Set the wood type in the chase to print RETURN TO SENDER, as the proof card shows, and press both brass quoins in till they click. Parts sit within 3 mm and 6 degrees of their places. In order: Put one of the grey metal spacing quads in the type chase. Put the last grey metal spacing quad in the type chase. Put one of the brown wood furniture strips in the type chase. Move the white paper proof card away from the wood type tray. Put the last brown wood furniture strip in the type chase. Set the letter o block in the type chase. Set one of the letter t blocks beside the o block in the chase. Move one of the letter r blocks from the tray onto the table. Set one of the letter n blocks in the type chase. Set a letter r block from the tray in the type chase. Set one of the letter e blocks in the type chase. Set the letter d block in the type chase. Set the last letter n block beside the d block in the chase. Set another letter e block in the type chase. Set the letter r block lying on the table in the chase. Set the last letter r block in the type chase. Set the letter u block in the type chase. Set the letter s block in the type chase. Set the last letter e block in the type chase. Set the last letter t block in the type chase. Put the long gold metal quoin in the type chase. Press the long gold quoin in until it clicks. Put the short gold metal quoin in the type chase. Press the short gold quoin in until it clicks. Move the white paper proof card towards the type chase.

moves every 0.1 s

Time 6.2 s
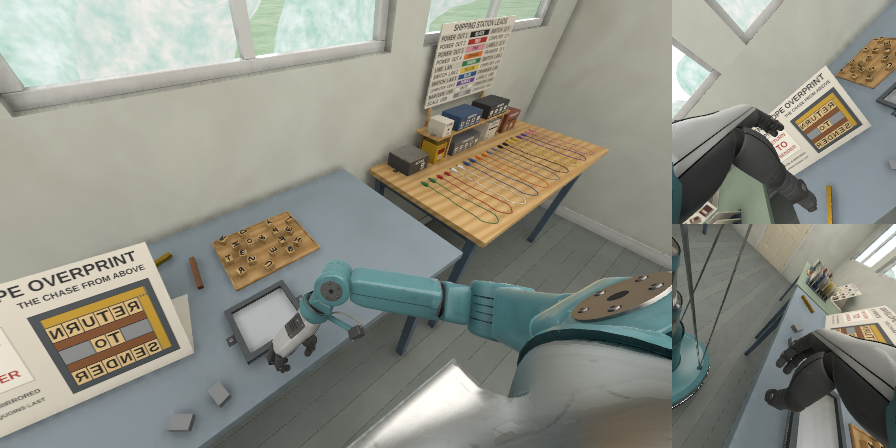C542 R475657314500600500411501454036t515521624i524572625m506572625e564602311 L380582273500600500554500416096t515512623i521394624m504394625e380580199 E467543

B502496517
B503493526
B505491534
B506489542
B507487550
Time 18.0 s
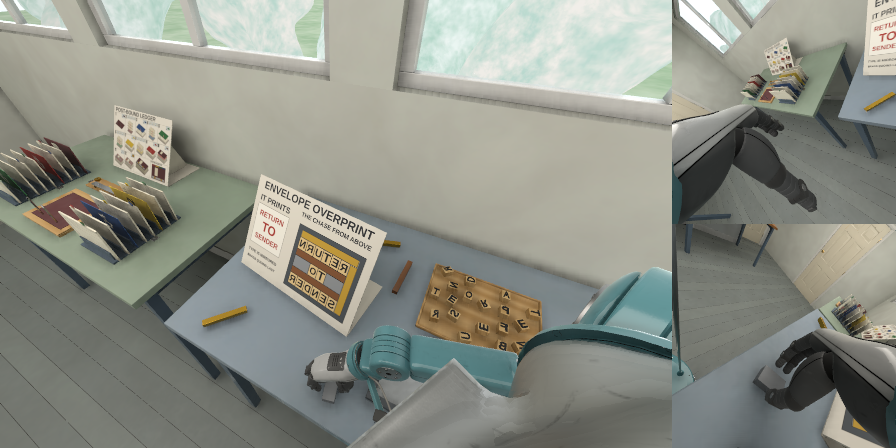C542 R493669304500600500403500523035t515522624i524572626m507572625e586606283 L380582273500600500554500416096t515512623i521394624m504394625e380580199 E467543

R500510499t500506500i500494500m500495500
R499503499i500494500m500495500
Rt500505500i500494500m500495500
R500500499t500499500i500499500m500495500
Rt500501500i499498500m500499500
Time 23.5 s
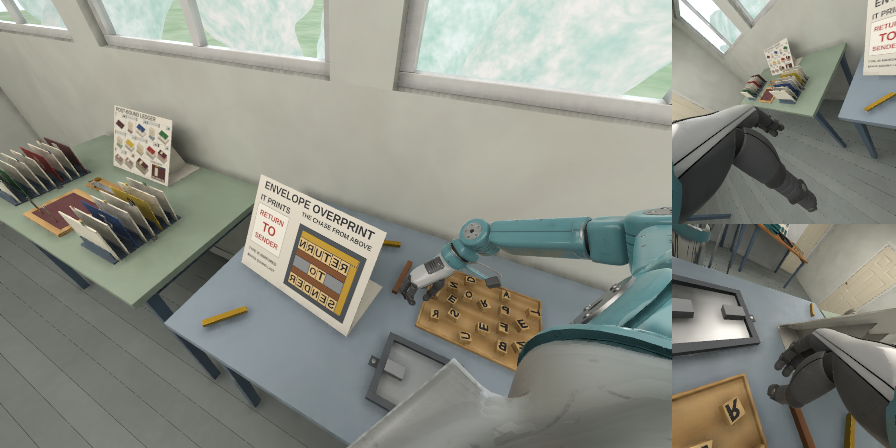C542 R551657355500600499400500495022t515529624i524566625m506566625e603565312 L380582273500600500554500416096t515512623i521394624m504394625e380580199 E467543

R498507564501538500500t500499500i500501500m501500500
R498509561501535499500i500502501m500501501
R498511549501528499500e478517513
R499512532501519499500
R499509517501510500500
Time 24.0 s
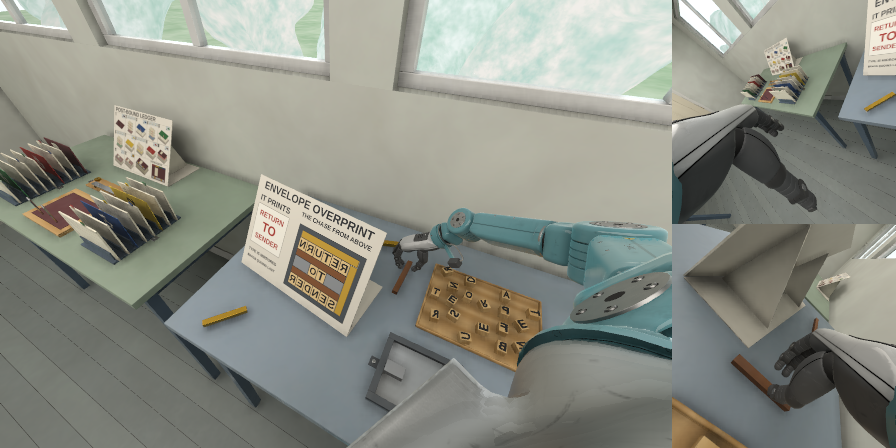C542 R550661383500600499413500549023t515528624i524567626m506566626e593575317 L380582273500600500554500416096t515512623i521394624m504394625e380580198 E467543

R499505506
hold
hold
R500501500500500499500
hold
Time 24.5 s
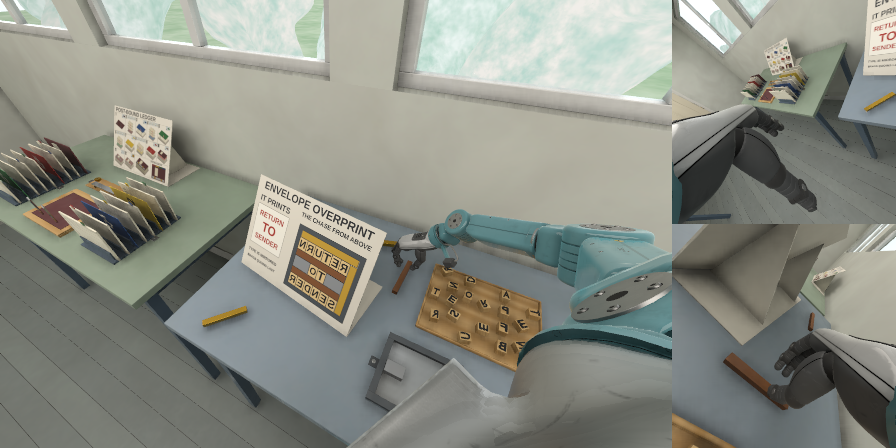C542 R550663385500600500414500551023t515528624i524567626m506566626e592576318 L380582273500600500554500416096t515512623i521394624m504394625e380580199 E467543

R500500500
R500502499
R498512496
R496522493
R497523494
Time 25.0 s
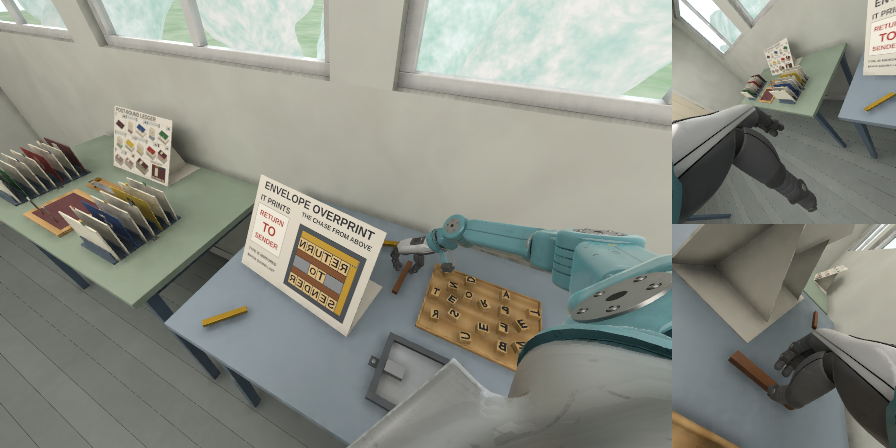C542 R549667383500600500414500551023t515528624i524567626m506566626e590579317 L380582273500600500554500416096t515512623i521394624m504394625e380580199 E467543

R499518498t500502501i500497500m500497500
R499510499t500504501i500495500m500494500
Rt500505500i500494500
Rt500506500i500494500m500494500
Rt500506500i500494500m500494500
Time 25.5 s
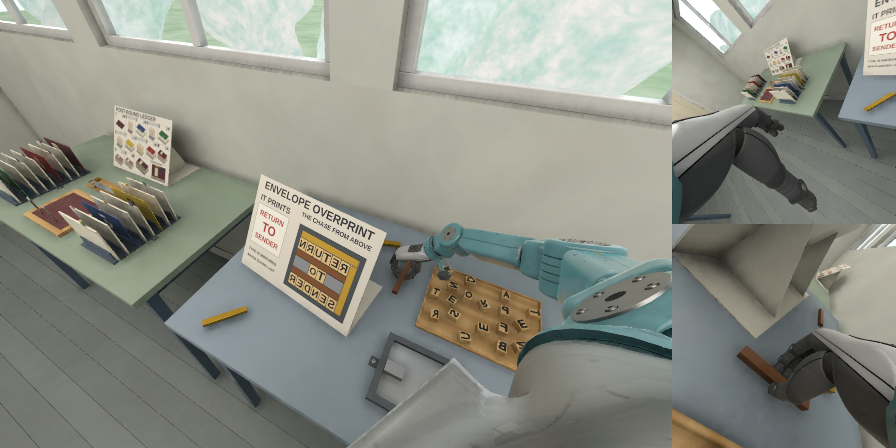C542 R548672382500600500414500551015t515532625i524561626m506561626e587583317 L380582273500600500554500416096t515512623i521394624m504394625e380580199 E467543

Rt500502499i500499499m500499499
Rt500507498i499497499m500497498
Rt501512496i499495498m500495497
Rt501514495i499494498m500494497
hold
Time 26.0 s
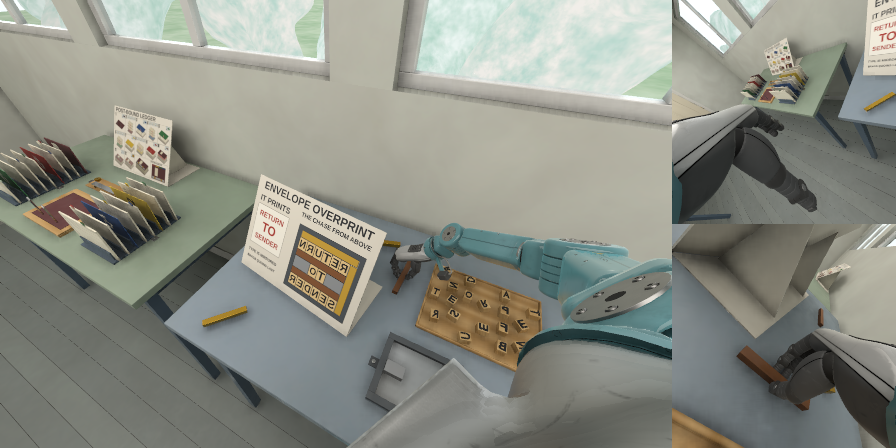C542 R548672382500600500414500551012t515533625i524560626m507560626e587583317 L380582273500600500554500416096t515512623i521394624m504394625e380580199 E467543

R500497500t501514496i499492498m499492497
R500492500
R501484500
R500476500
R499473489500493500500
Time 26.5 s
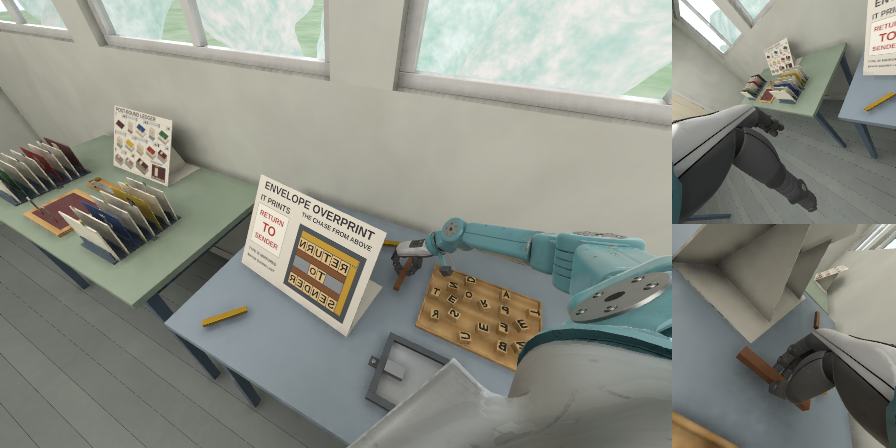C542 R548666382500600500414500552011t515533625i524559626m506559626e591578317 L380582273500600500554500416096t515512623i521394624m504394625e380580199 E467543

R498476471500480500500
R497482453499468500500
R496488441499459500500e517480493
R495493435499455501500e513482495
R495496433499453501500
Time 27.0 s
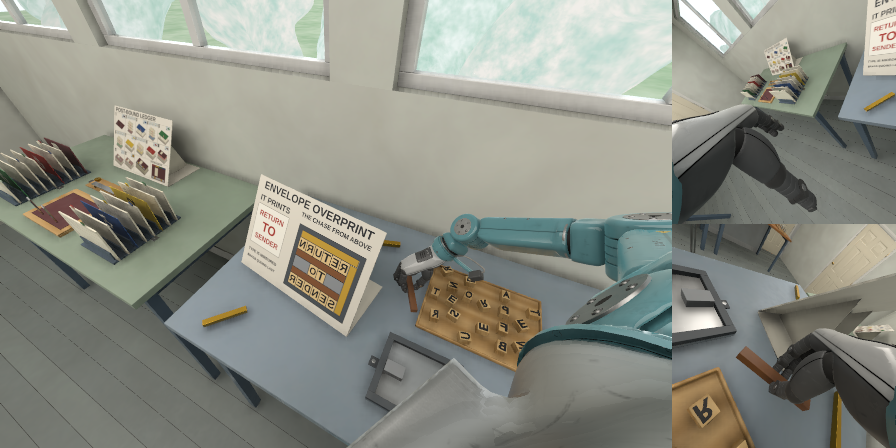C542 R547657358501600501400501496011t515533625i524559626m506559626e601567314 L380582273500600500554500416096t515512623i521394624m504394625e380580199 E467543

R495499432499453501500
R496501432499453501500
R496504434499454500500
R496507437499456500500
R496510450499465500500
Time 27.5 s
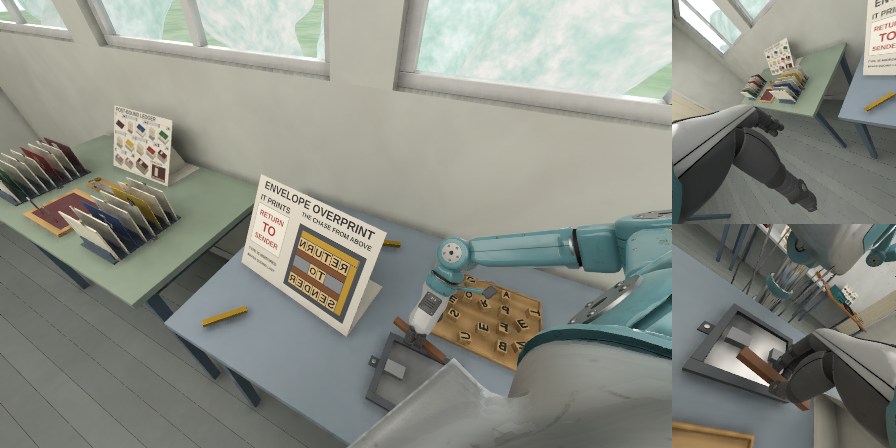C542 R545658323500600501435501424011t515533625i524559626m506559626e603566313 L380582273500600500554500416096t515512623i521394624m504394625e380580199 E467543

R497511467499476500500
R498509482499487500500
hold
hold
hold
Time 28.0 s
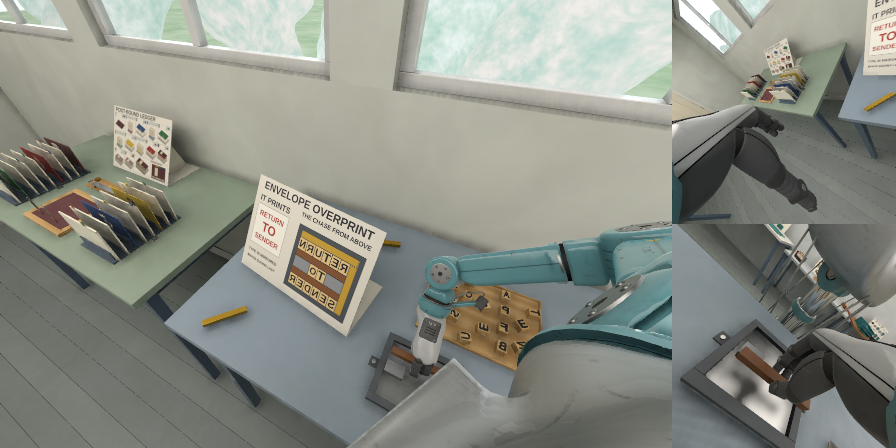C542 R544662314500600500454500411011t515533625i524559626m506559626e601570312 L380582273500600500554500416096t515512623i521394624m504394625e380580199 E467543

R501503499
R503506498
R502511498500501500500
R501514499
R500514499
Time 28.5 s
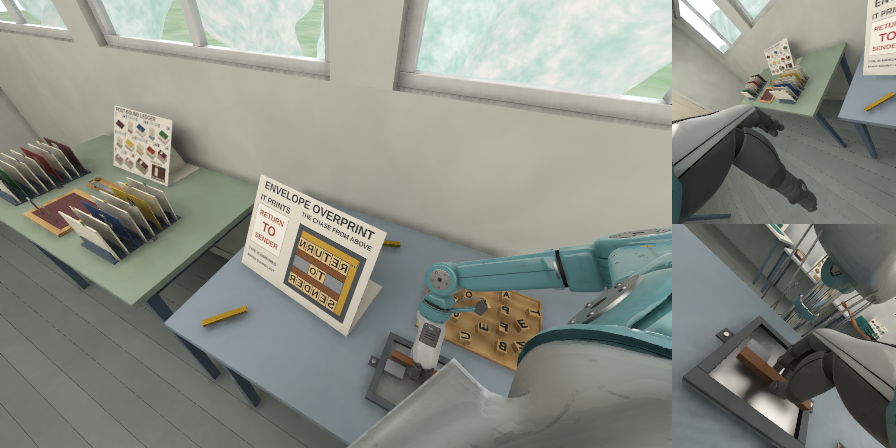C542 R545666313500600500453500412011t515533625i524559626m506559626e600573311 L380582273500600500554500416096t515512623i521394624m504394625e380580199 E467543

R499513500
R498509501
R497505502t502511497i499494498m500495498
Rt501504499i500498499m500498499
R499500501t500499500i500501500m500501500
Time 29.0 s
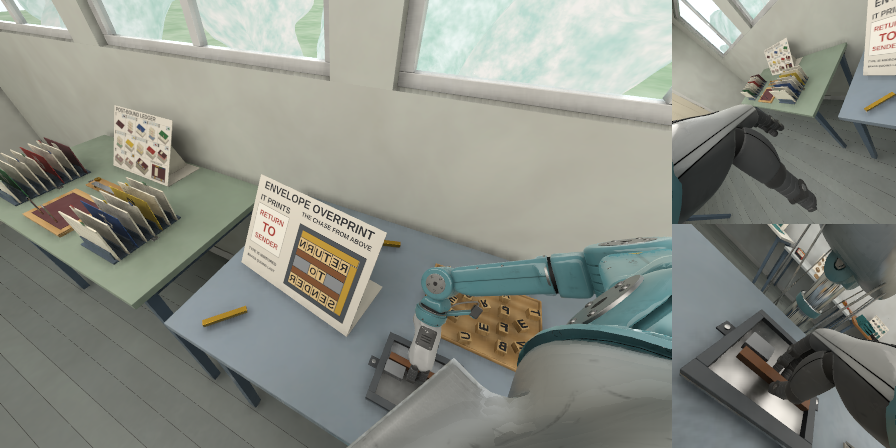C542 R544670314500600500453500412012t515532625i524559626m506560626e599576311 L380582273500600500554500416096t515512623i521394624m504394625e380580199 E467543

Rt500499500i500501500m500501500
R500499500t500498500i500502500m500502500
Rt500498500i500503500m500502500
Rt500496500i500505500m500504500
Rt500498500
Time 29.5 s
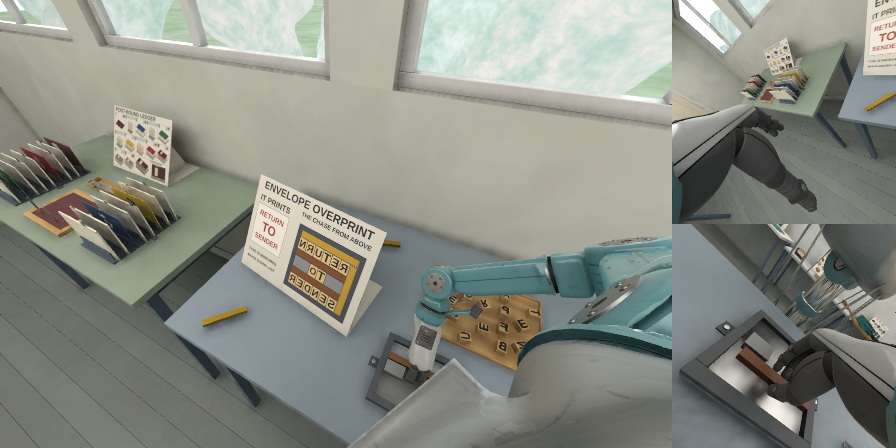C542 R544670314500600500453500412020t515528625i524564626m506563626e599576311 L380582273500600500554500416096t515512623i521394624m504394625e380580199 E467543

hold
R500497500i499500500
R500493500
R500486500t500501499
R500478500
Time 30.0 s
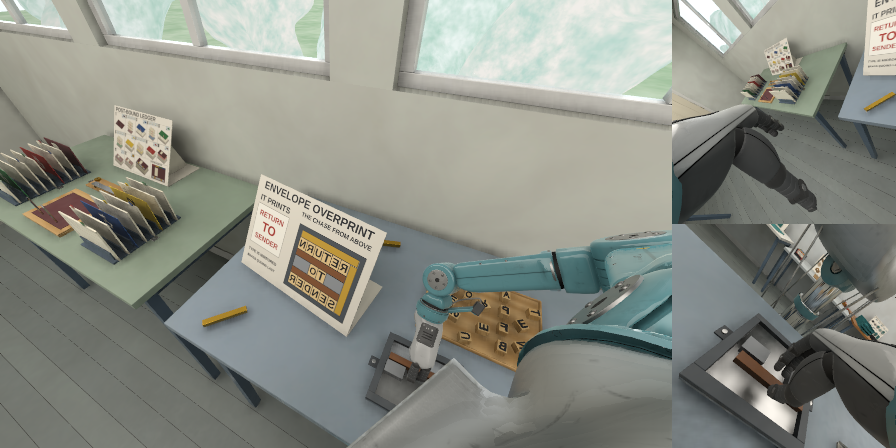C542 R544665314500600500453500412021t515529624i523565626m506565626e600574311 L380582273500600500554500416096t515512623i521394624m504394625e380580199 E467543

R501474506500508500500t500496500i500504500m500504500
R503475517501522499500t500494500i500505499m500506499
R505477528502534498500
R506477536502542498500
R506477539502545498500
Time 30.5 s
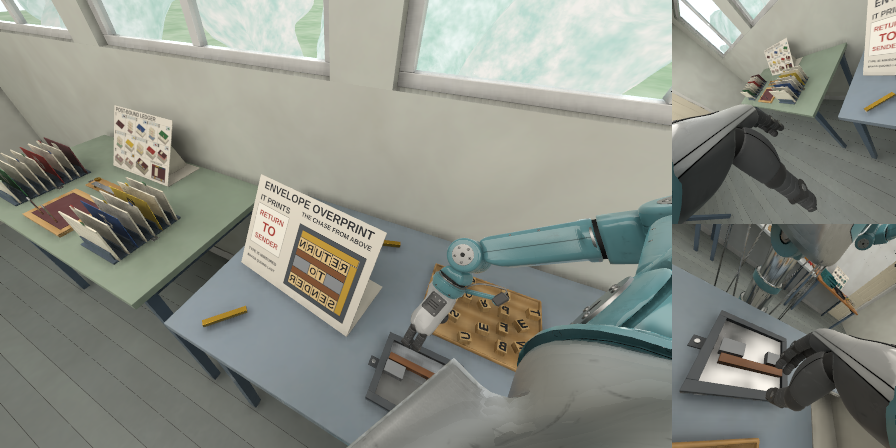C542 R545653324503600501420503440032t515523624i523570625m506571625e606558312 L380582273500600500554500416096t515512623i521394624m504394625e380580199 E467543

R506478541502546497500
R506479540501546497500
R504479539501544497500
R503480537500541497500
R501482534500536497500
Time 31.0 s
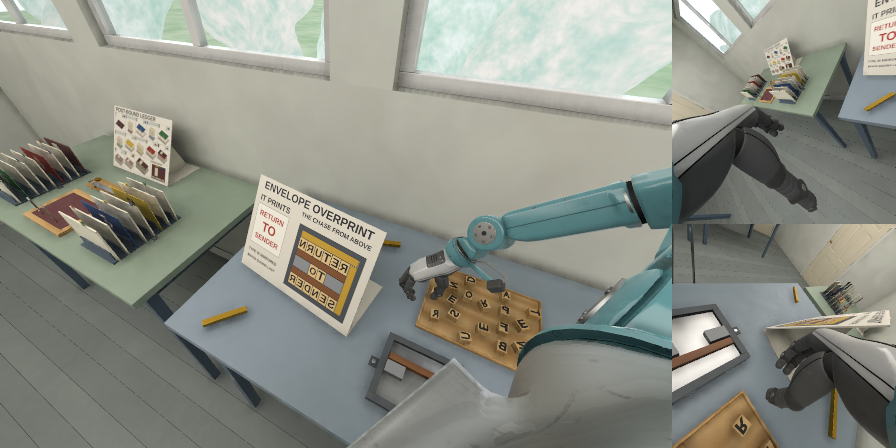C542 R549641347510599497403510523032t515523624i523570625m506571625e607541313 L380582273500600500554500416096t515512623i521394624m504394625e380580199 E467543

R500484531499533497500e499493501
R499484530498532497500
R497482532498535497500
R495480535498537497500
R491477540498541497500
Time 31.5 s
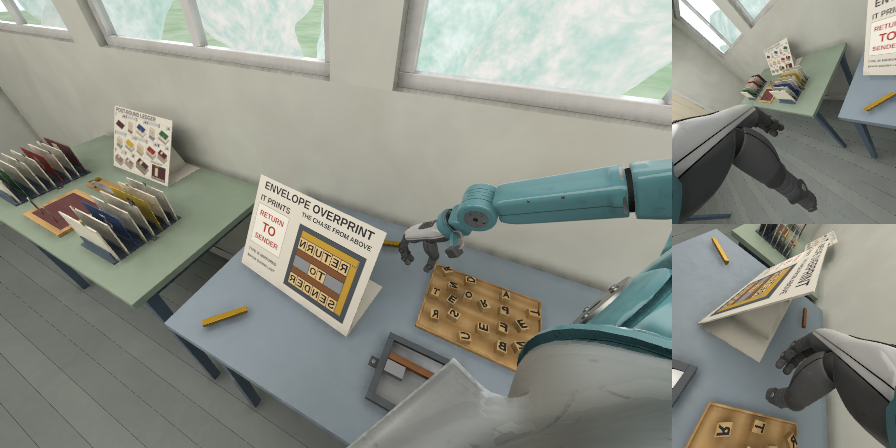C542 R547632364511599487436517575032t515523624i523570625m506571625e607542313 L380582273500600500554500416096t515512623i521394624m504394625e380581199 E467543

R487474544497545497500
R480472545495547498500
R473470544494547498500e455565526
R463469540493543499500
R455469536494539500500
